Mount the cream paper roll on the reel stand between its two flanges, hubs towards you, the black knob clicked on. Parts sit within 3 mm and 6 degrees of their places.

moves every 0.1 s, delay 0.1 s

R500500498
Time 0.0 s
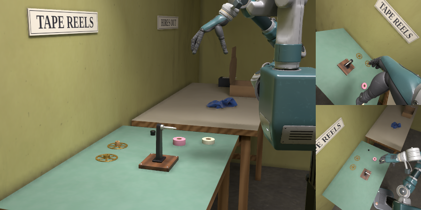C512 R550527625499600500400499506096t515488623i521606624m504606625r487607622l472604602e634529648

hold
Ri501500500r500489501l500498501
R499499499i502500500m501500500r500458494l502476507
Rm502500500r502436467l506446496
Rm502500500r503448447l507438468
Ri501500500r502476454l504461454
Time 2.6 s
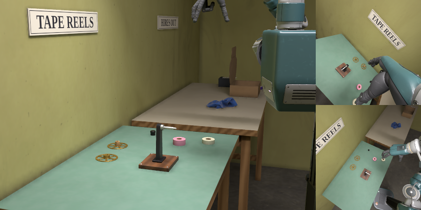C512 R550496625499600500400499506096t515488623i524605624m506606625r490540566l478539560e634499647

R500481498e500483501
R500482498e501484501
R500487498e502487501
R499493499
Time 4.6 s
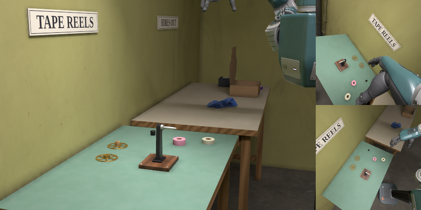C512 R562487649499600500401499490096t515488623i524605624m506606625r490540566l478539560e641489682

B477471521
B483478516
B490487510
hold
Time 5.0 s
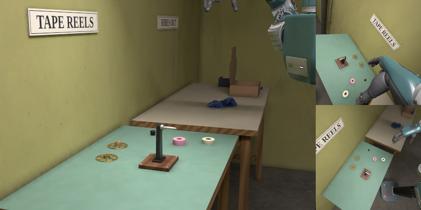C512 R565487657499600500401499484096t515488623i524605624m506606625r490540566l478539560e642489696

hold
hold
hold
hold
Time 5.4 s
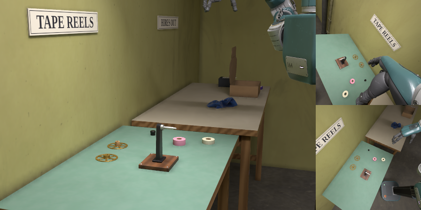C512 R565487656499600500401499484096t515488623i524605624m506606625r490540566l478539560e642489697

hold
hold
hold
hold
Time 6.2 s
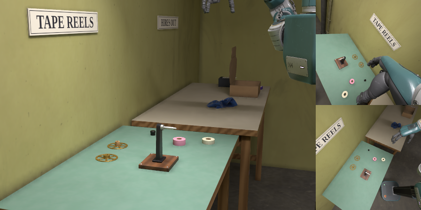C512 R562488657499600500401499485089t515494624i524596626m506600625r490540566l478539560e641489698

R463527503500503500500t500512500i500489500m500488500
R459533503500504500500t500513500i500489500m500488500
R458537504501504500500t500514500i500489500m500488500
R459539504501504500500t500513500i500488500m500488500
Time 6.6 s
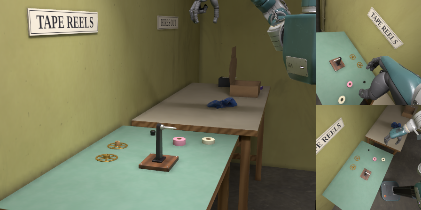C512 R547500660500600500401500489060t515509624i524582626m506585625r490540566l478539560e634490700

R460541504500504501500t500511500i500488500m500488500
R461541504500504501500t500509500i500494500m500488500
R463542504500504501500t500507500i500495500m500495500
R463543504501504501500t500502500m500496500
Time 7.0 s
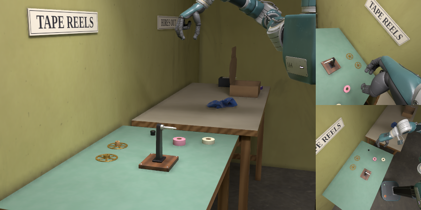C512 R531516662500600500400500495033t515522624i524570626m506570625r490540566l478539560e625493701

R464543503501504501500i500499500m500499500
R464543503500505500500t500507499i500495499m500494499r500501499l501500499
R464544503500505500500t500502500i500500499m500499500r500501500l501500500
R465545503500504501500t500506499i500497499m500497499r500500499
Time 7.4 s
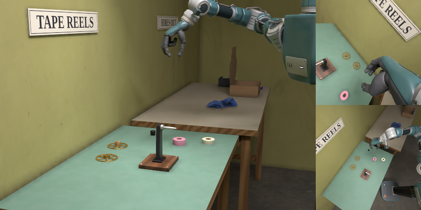C512 R516534664501600500400501501025t515527624i524566625m506567625r490540566l479539559e614499703

R466545503501504501500t500498500i500502500m500502500r500500501
R467544504501504501500
R467545503501504501500i500502501
R467545503500504501500
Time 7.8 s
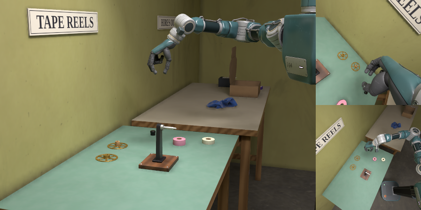C512 R501553666500600500400500506026t515526624i524567625m506568625r490540566l479539560e601510702

R467546503500505501500
R467545503500505501500
R468545503501504501500
R468546503501504500500
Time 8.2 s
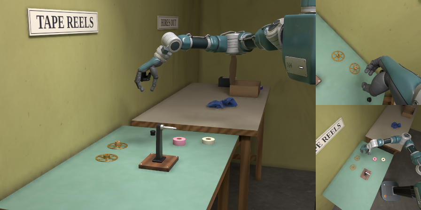C512 R487572668500600500401500512027t515526624i524568626m506568625r490540566l479539560e590525698

R468546503501504500500
R468546503500504501500
R468545503500505501500
R469545503501505501500e473525472
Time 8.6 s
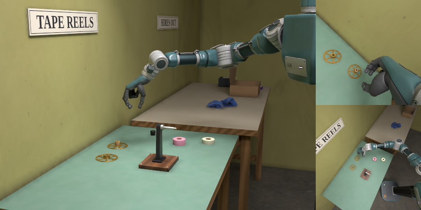C512 R474591669501600500402501518027t515526624i524568626m506568625r490540566l479539560e579538690

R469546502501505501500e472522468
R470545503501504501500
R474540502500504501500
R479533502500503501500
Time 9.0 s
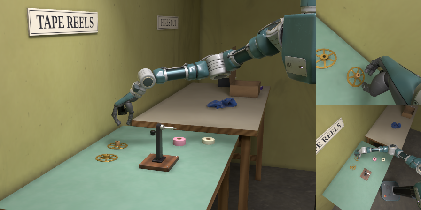C512 R461610671501600500403501524027t515526624i524568626m506568625r490540566l479539560e568548677

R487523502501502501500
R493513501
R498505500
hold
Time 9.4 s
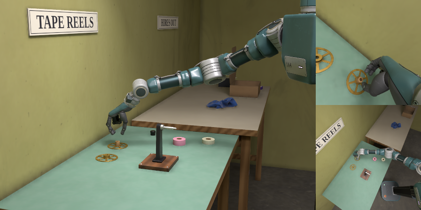C512 R456620671501600500403501526027t515526624i524568626m506568625r490540566l479539560e561552667

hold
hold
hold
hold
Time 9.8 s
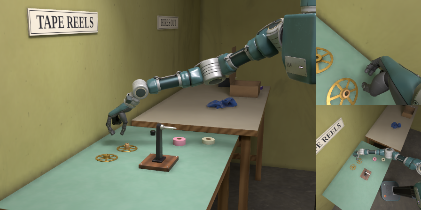C512 R456620671501600501403500526027t515526624i524568626m506568625r490540566l479539560e560552667

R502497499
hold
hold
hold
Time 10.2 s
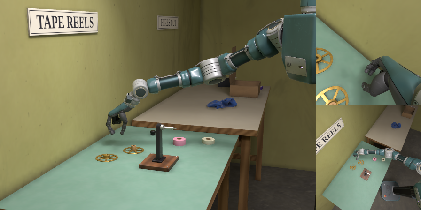C512 R456619671501600501403500526027t515526624i524568626m506568625r490540566l479539560e561552667

R505498496
R510496492500499501500
R518494486500496500500
R524494481500493500500
R530494475499488500500
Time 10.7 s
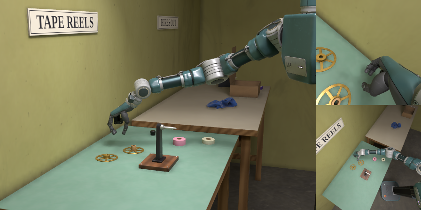C512 R459618669500600501403500524027t515526624i524568626m506568625r490540566l479539560e564552671

R533498473499484500500
R531508475499483500500
R526520478499486500500
R517528485500492499500
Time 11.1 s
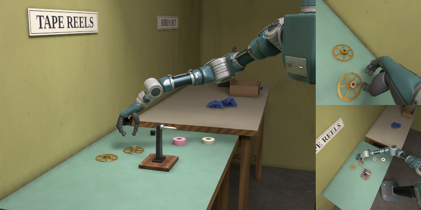C512 R470618659499600500400499505027t515526624i524568626m506568625r490540566l479539560e574552679

R509529492
R504523497500499500500
R502514499
R502505499
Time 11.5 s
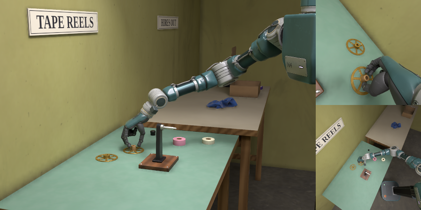C512 R474629655500600500400500497027t515526624i524568626m506568625r490540566l479539560e576556678

R502501499
hold
R501499499
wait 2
R500499500t500504500i500494499m500496500
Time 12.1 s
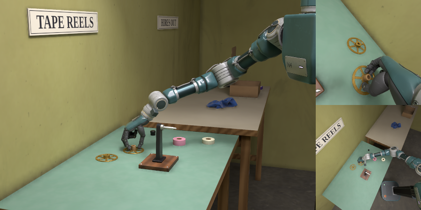C512 R475631655500600500400500497027t515526624i524568626m506568625r490540566l479539560e575557677

R499500501
Ri500495500m500496500
R501500500t500503500i500496500m500496500
Rt500503500i500496500m500496500
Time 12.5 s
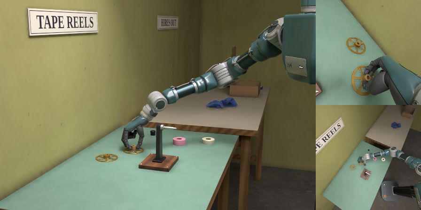C512 R474631656500600500400500497019t515529624i524562625m506564625r490540566l479539560e575557677

Ri500495500m500496500
R501498499t500503500i500498500m500495500
Rt499500500i499500500m501500500
R501497499t500507499i499498499m500498499r500500499l500500499
R502496499t501513496i499495498m500496497r500500497l500500497
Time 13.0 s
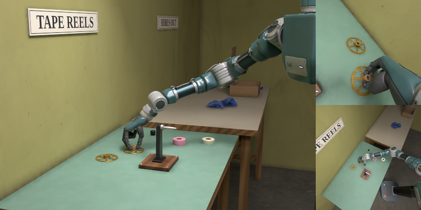C512 R474631656500600500400500497014t515530624i524559626m506560626r490540566l479539560e575557677

R502492499t501512496e499494504
R504487499t501512496i499493498m500493497r500500497
R510478499502499502500t501510497r500500497l501501497
R520471499504497503500
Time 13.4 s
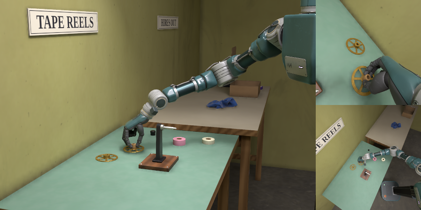C512 R474628656500600500400500497012t515533624i524559625m506561625r490540563l479539557e575555678

R531469498508494506500t501512497i499493498r500500497
R539471496512491508500t502515495i499493497m499492497r500500497l500500498
R544476493514490510500t502517495i499492497l500500498
R544479491514489510500r500501497l500500498
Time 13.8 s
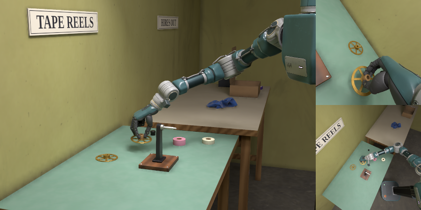C512 R485617656492599511401493489012t515532624i524558625m506560625r490540560l479540554e585548688

R544484488514489510500l500501498
R542486487514489510500
R541488485514489510500
R539489485514490510500t502515495r499501499l500501499
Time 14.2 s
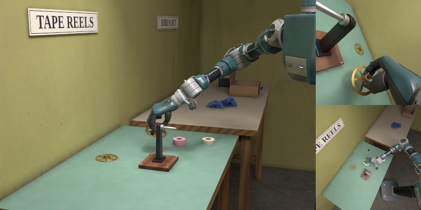C512 R501610652474592528406482472010t515534624i525558625m506559625r490541557l479541552e596539696

R537491483514490510500
R534492482514489510500
R532493479515489510500r500502499
R530494478515490511500
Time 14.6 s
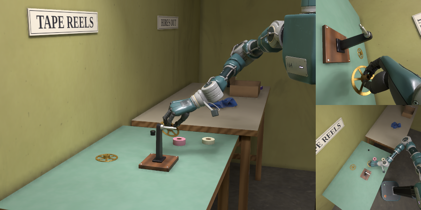C512 R515605646457581540414477454010t515534624i525558625m506559625r490542556l478542551e601535699

R528494476514490511500
R526495476514489511500
R522496475514489511500e505516495
R520497474514490511500
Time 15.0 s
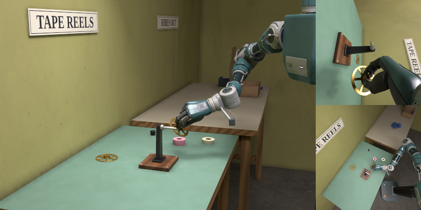C512 R526602637439564548426476438010t515534624i525558625m506559625r490543556l478542551e605541698

R516496472514490511500
R514497471515489510500
R511498471515489510500
R508499471514489511500
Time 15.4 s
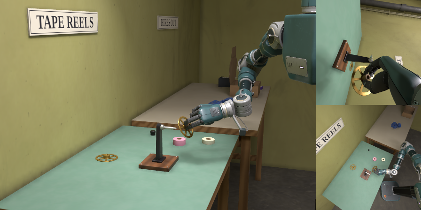C512 R532600627424544549439480423010t515534624i525558625m506559625r490543556l478542551e607550694

R505499471514490511500
R501499471514490511500
R496499472514489511500
R493499475514489510500
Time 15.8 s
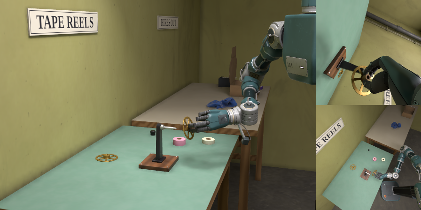C512 R533599615413522544453489412010t515534624i525558625m506559625r490543556l478542551e608560689

R490500481513491509500
R489500487510492507500t503515495i497491497e489501497
R489500493506495505500
R491500498503497503500
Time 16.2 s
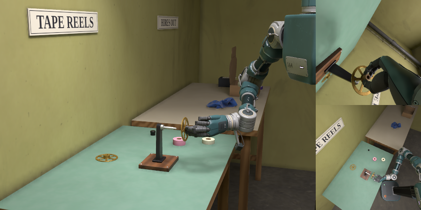C512 R529599607406503534466500406010t515534624i524558625m506559625r490543556l478542551e605564685

R495500499
hold
hold
hold
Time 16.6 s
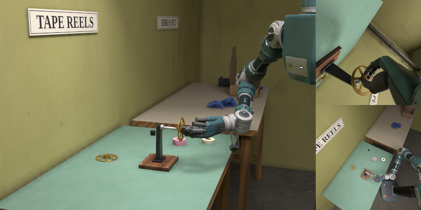C512 R526599606405500532468502405011t516533624i523559625m506559625r490543556l478542551e603563685

hold
hold
R501500499
hold
hold
Rt501515495m500494498
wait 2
R499500500
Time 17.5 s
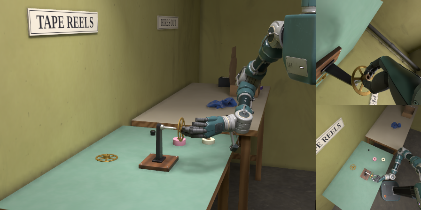C512 R526599606405500532468502405011t515534624i523559625m506559625r490543556l478542551e603563685

R497500501
R493499503501499501500
R490499504501498502500
R490499504
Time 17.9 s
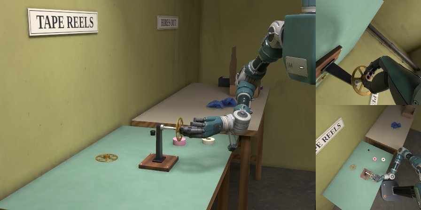C512 R524599607405499531469502405011t515534624i523559625m506559625r490543556l478542551e603563685

R491500503
R492499502
R492499502
R491499502
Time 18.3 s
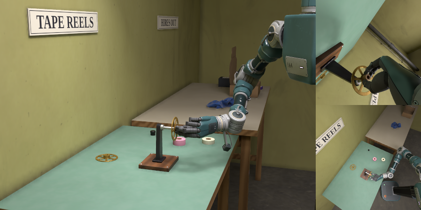C512 R520599608405498530470502405011t515534624i523559625m506559625r490543556l478542551e601562686

R490500503
R487500504
R486500504
R486500504
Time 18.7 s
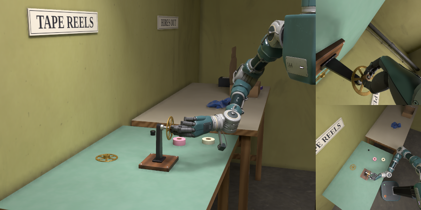C512 R515599610405498530470502405010t515534624i523559625m506559625r490543556l478542551e600561686

R487500504t501510497i499493498m500496498
R491500503
R494500501
R498500500
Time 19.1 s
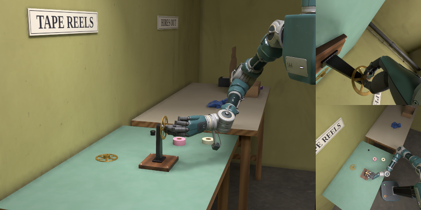C512 R510599612405498530470502405011t514533624i524559626m506560625r490543556l478542551e598561686

Rt502512496i499493497m500494498
Rt503514496i498492497
Rt503516495i498491497m500493497
Rt502512496i498494498m500495498
R499500500t501504499i500498499m500498499
Rt500499500i501500500m500501500
Rt500498500i500501500m500501500
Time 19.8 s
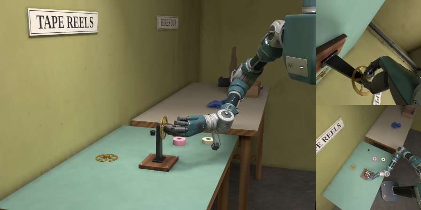C512 R510599612405498530470502405011t514533624i524558625m505559625r490543556l478542551e598561686

Rt500498500i500502500m500502500
R501499499t500498500i500503500m500502500
R503499498t501494500i500508500m500506500r500499501l500499501
R507499497t501488500i500512500m501513500r500499502
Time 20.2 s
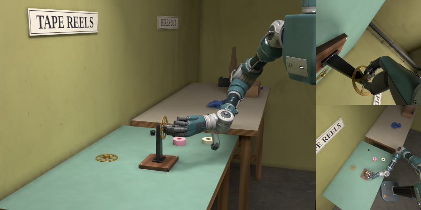C512 R509599612405498530470502405015t514531624i524560625m505562625r490543556l478542551e598561686

R513499495t501484500i500516500m501516500r500498506l501498505
R523499492t501482500i500518500m501517500r500499504l500499504
R533500490t500484500i500517500m500515500r500499507l501498504
R540500494497502498500r500499505l500499505e512499504
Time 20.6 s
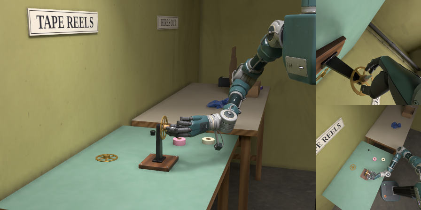C512 R514599611405498530470502405047t515515624i524577625m506578625r490541560l478540555e600561686

R542500502494505495500t500495500e514495507
R534500514491507492500
R523501524488509490500r500500501
R513501531487510489500
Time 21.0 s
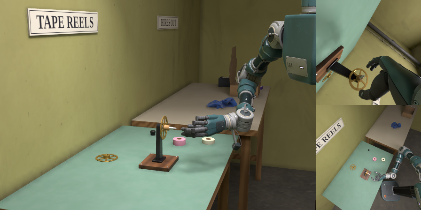C512 R529599611407507535465497407068t515505624i524588625m506588625r490540565l478539559e605560688

R509502534487510489500
R506502536487510489500
R505502536487510489500
R504501537487510489500
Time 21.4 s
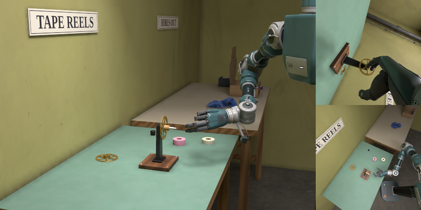C512 R534601626415528544451486414068t515505624i524588625m506588625r490540566l478539560e607549695

R504502537487510489500
R505502537486510489500
R505502536487510489500
R506502535487510488500
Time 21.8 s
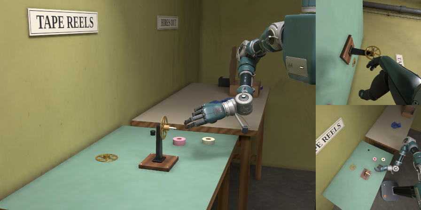C512 R536603641427550547438479425068t515505624i524588625m506588625r490540566l478539560e606533700

R507503534487510488500
R507502533487511489500
R508503532487511489500
R510503531487510488500
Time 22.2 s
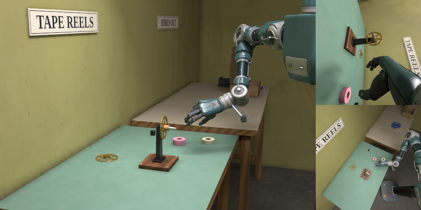C512 R539604654440567545427477436068t515505624i524588625m506588625r490540566l478539560e603515702

R511504530487510488500
R512504529486510489500
R513505527486510489500
R515505525487510489500
